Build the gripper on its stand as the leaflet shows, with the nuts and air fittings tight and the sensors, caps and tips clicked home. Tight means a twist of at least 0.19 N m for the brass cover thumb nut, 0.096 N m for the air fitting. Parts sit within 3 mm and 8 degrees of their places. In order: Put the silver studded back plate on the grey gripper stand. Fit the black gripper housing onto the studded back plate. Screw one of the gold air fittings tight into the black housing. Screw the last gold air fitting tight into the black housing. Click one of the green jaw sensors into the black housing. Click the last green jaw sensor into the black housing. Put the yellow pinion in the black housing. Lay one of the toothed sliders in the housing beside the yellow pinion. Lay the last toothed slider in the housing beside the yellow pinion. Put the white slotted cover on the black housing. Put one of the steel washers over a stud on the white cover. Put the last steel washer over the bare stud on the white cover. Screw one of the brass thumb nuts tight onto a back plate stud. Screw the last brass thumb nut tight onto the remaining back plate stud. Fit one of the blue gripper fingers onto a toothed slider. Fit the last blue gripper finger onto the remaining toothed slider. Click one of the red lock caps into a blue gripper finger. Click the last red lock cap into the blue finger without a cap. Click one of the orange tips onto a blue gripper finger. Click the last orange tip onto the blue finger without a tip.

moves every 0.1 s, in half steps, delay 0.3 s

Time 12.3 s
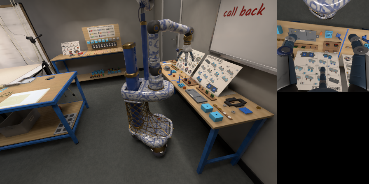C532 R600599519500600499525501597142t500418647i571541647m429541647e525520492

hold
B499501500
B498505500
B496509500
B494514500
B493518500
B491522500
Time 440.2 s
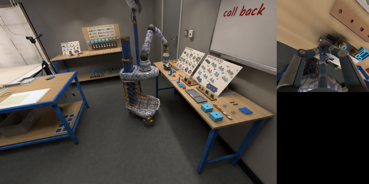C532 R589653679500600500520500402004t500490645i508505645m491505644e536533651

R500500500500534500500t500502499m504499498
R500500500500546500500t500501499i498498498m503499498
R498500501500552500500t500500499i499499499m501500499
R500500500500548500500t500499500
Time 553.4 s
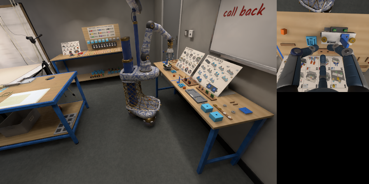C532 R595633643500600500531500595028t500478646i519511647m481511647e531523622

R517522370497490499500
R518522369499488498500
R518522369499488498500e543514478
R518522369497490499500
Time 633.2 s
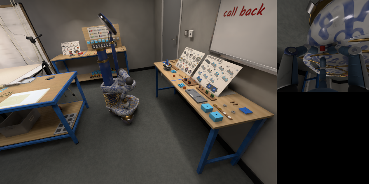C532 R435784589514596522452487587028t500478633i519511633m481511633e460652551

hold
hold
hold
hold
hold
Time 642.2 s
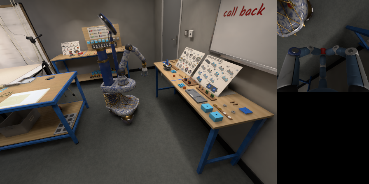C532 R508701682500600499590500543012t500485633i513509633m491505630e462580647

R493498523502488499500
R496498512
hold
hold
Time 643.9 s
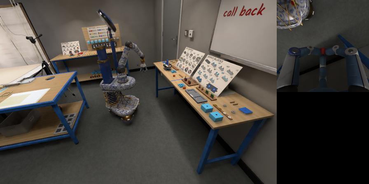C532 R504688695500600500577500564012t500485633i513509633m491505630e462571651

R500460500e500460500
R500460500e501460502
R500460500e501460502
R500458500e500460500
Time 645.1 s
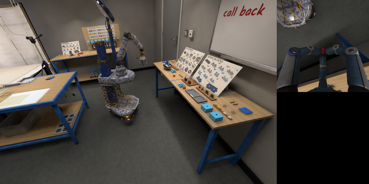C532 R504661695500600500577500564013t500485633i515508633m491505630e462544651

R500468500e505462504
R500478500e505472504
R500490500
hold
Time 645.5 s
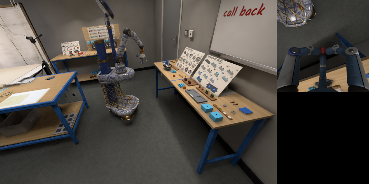C532 R504653695500600500577500564013t500485633i515508633m491505630e462535651

hold
hold
hold
B503501500
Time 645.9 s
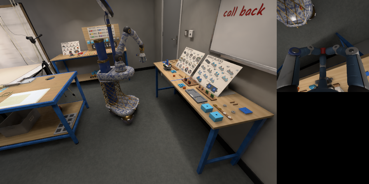C532 R504650695500600500577500564013t500485633i515508633m491505630e463531651

B508503500
B514506500
Rt500503497i495496497 B521509500
B527512500
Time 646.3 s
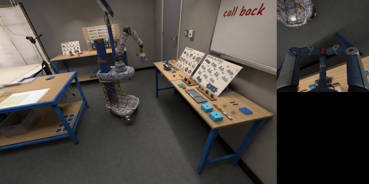C532 R505650695500600500577500564013t500485633i515508633m491505630e463531651

B532514500
B537516500
B541517500
B544519501
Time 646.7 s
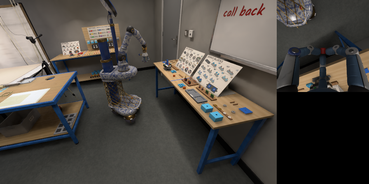C532 R516650697500600500577500564012t500485633i514508633m491505630e472531653

B546520501
B547520500
B548520500
B547520500
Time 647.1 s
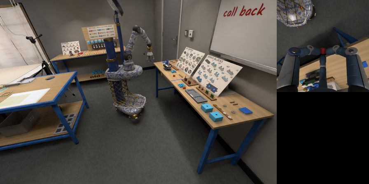C532 R536650701500600500577500564012t500485633i514509633m491505630e491531657

B545520500
B543518500
B540517500
B535515500
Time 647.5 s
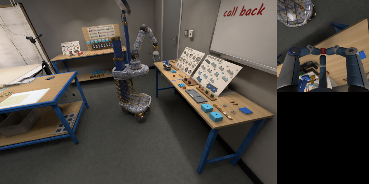C532 R558650705500600500577500564012t500485633i514509633m491505630e514531661

B529513500
B524510501
B518508500
B512505500
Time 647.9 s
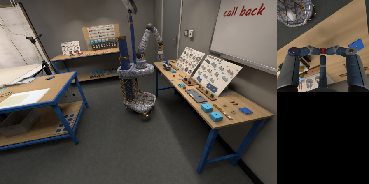C532 R576650709500600500577500564012t500485633i514509633m491505630e532531665

hold
hold
hold
hold
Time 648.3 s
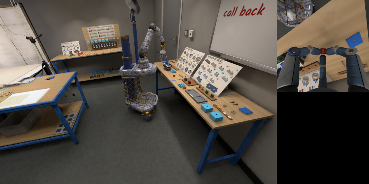C532 R583650710500600500577500564012t500485633i514509632m491505630e541531667

hold
hold
R500516500
R500532500t500503498i497496498
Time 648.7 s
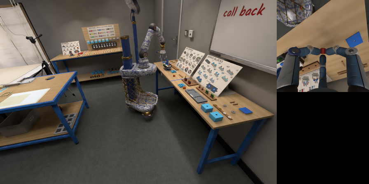C532 R583650710500600500577500564012t500485633i514509632m491505630e541531667

R500544500i498496498
R500548500m499500501
R500552500t500502499
R500552500
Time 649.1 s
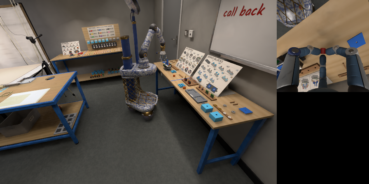C532 R583655710500600500577500564012t500485633i514509633m491505630e543533668

R500546500i498497498
R500538500
R500528500
R500518500m500501500
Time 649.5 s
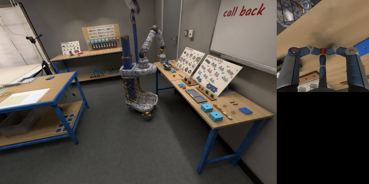C532 R583666710500600500577500564013t500485633i514508633m490505631e549538672

R500510500
R500506500
R500506500i498497499
R500506500
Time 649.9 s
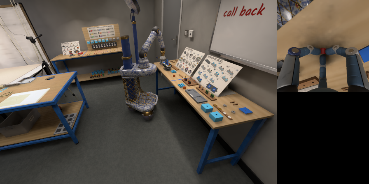C532 R583672710500600500577500564013t500485633i514508632m490506631e552541675

hold
Ri500498500
Rt500501500i500499500
Rt500499500i501500500
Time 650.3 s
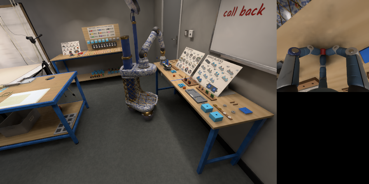C532 R583673710500600500577500564013t500485632i513509632m490506631e553542676

Rt500498500i501501500m499501500
Rt500497500i502501500m498501500
Rt500497500i503501500m497502500
Rt500495500i505502500m493504500
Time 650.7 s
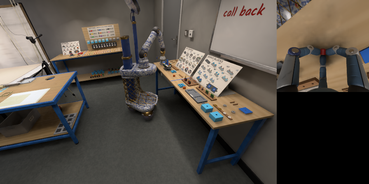C532 R583673710500600500577500564013t500485632i514509632m490506631e553542676

Rm493504501
Rt500497500
Rm497501501
hold
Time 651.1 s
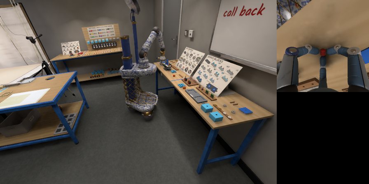C532 R583673710500600500577500564023t500480632i517511632m485509631e553542676

Rm499500501
Ri500500501
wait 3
R499480498
R499456498500498500500
R491434496500490500500
R483418496500480500500
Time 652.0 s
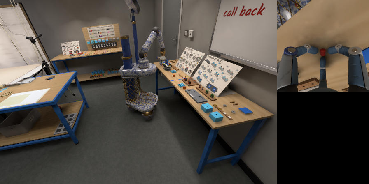C532 R583673710500600500577500564029t500478632i519512633m481511632e553542676

R475406494500468500500
R470408493498460501500
R474430495498466501500
R482456497498478501500
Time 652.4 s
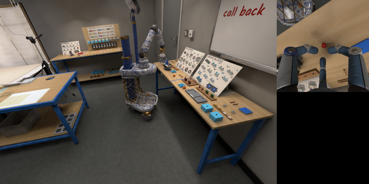C532 R581659710500600500572499570029t500478632i519511633m481511632e545534669

R492478498
hold
hold
hold
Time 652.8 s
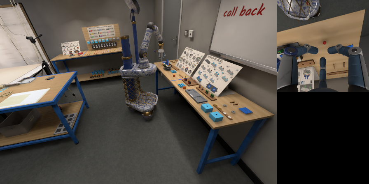C532 R576644709501600500553499585029t500478632i519511633m481511632e535527662

R500500500500498500500t500500501
Rt500493506i506503505m494504506
Rt500476514i522512514m478513514
Rt500457515i537521515m463521515
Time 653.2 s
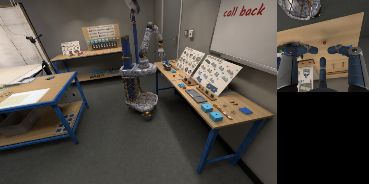C532 R575643709500600500552500585029t500478632i519511633m481511632e534527661

Rt500453508i543525508m457525508
Rt500467501i529517501m471517501
Rt500481497i517510497m483510497
hold
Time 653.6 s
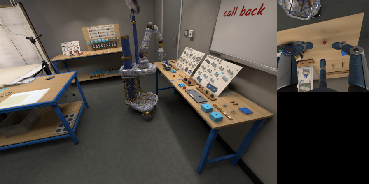C532 R575643709500600500552500586075t500454647i539523647m461523646e535527661

Rt500497499
R500500500500498500500t500505500i499499500m502499500
R501502502500484500500t500513500i493496500m507496500
R501506502500468500500i490494500m510494500
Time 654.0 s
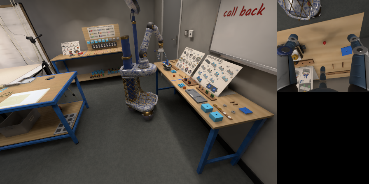C532 R575643709500600500552500586142t500419647i570540647m430540647e535527661

R500508504500456500500t500509499i491495499m509495499
R500508504500448500500t500506499i491495499m509495499
R500508504500446500500t500505500i491495500m510494500
R499510503500446500500t500505500i490494500m511494500
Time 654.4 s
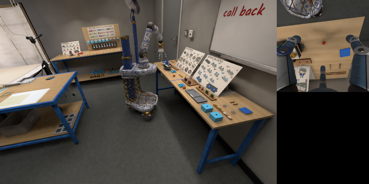C532 R575644709500600500541500591129t500429647i564537647m437537647e536528661

R499510503500446500500t500506500i490494500m511494500
R502508503500446500500t500507500i490494500m510494500
R500508504500446500500t500508500i490494500m510494500
R500510504499446498500t500508500i490494500m510494500
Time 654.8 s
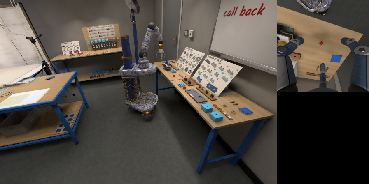C532 R575646710500600500501500600106t500436647i552530647m449530647e539529661

R500510504499446498500t500508500i490494500m510494500
R502510503500446500500t500508500i490494500m510494500
R501508502500448500500t500509500i489494500m510494500
R499508503502448499500t500512500i489494500m510494500
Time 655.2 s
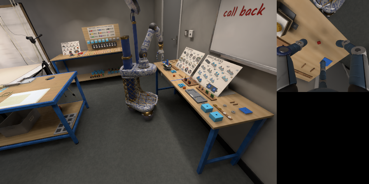C532 R576648711500600500460500592081t500446647i540523647m461523647e542530661

R500510504500446500500t500512500i489494500m510494500
R502510503500446500500t500512500i495497500m504497500
R500508504500454500500t500512500i495497500m505497500
R499506503500464500500t500512500
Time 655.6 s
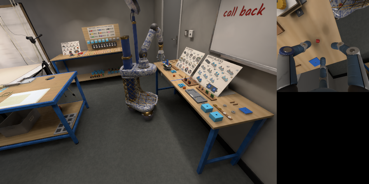C532 R576650712500600500427500568055t500457647i528516647m473516647e546532659

R501504502500478500500t500502499i495497498m505497498
R500500500t500502499i494496498m506497498
Rt500501500i499500500m500501500
Rt500505499i498499499m502499499
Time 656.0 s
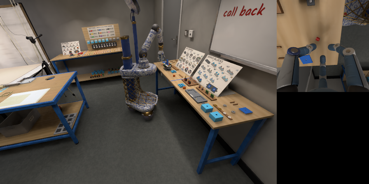C532 R576652713500600500407500538034t500473647i521512647m479512647e549534659

hold
Ri498499499
Rt500498501i502501501m498501501
R500500500t500500501i499499500m501500500
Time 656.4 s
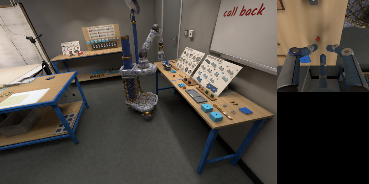C532 R576652713500600500406500535027t500476646i517510646m482510646e550534658

Rt500501500
Rm502499500
R500500500499500498500t500500501i503502502m497501502
R498502501498500492500
R496504500495500484500i503502501
R494508501492500475500
R494510501489500467500
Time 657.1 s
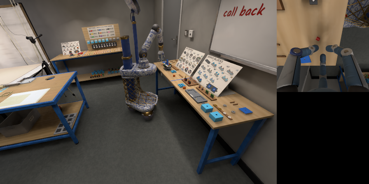C532 R576652713500600500406500535024t500478646i516509645m484510645e550534659

R492512502486502462500
R492512502485502460500
R491514505487500459500
R490514504487500459500
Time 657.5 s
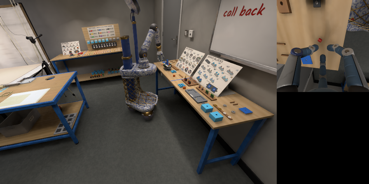C532 R576654713517598494408518534028t500478647i519511646m481511647e543532666

R492514502486500457500
R493514504486500457500
R493516504487500459500
R492516502487500459500
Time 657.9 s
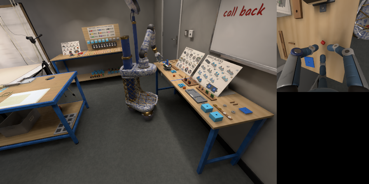C532 R575657713545588483418548531028t500478647i519511646m481511647e536534679

R492514502485500460500
R495514503487500463500
R502516499492500475500
R508518498495500484500
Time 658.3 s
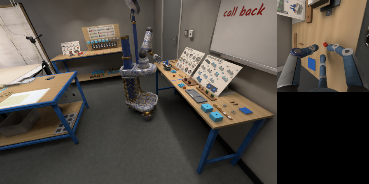C532 R574660714569568474436573524028t500478647i519511646m481511647e533543695

R512520493
R513518494
R516516495
R514514496
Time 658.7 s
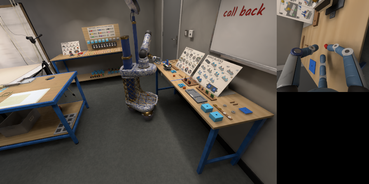C532 R575662714581551470452586518028t500478647i519511646m481511647e530553706

R508508498
R502502496500500500500
hold
R500500500
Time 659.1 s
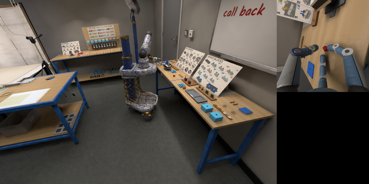C532 R578666713581550470453587518028t500478647i519511646m481511647e532556708

hold
hold
hold
R505502497
R511506495t500504500i498499500m503499500
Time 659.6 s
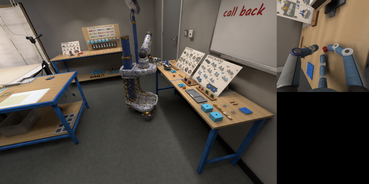C532 R578667712581550470453587518028t500478647i519511646m481511647e532556708

R511508495t500506500i496498500m505497500
R510506496t500506500
Rt500506500i496497500m505497500
Rt500505500i496497500m504498500
Ri496497500
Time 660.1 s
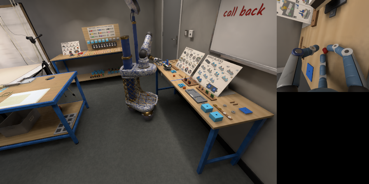C532 R580668712581550470453586518024t500481647i518510647m483510647e533557709

Rt500502499i497499499m504498498
Ri496499500m503499499
Ri496499499
Rt500499500i495499499m504499499
